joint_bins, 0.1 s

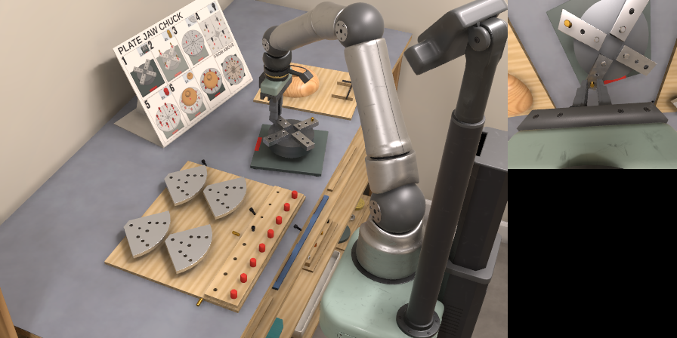R joints 44 30 8 97 -5 53 -34, 460 -331 89, 0 -1 -100, 0 100 -1, 17. Torso joints 479. Base. Camera -130 1112 1205, 32 -70 -65, -91 -42 0

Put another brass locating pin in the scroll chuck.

128 124 128 126 129 133 127 50 128 128 128 128
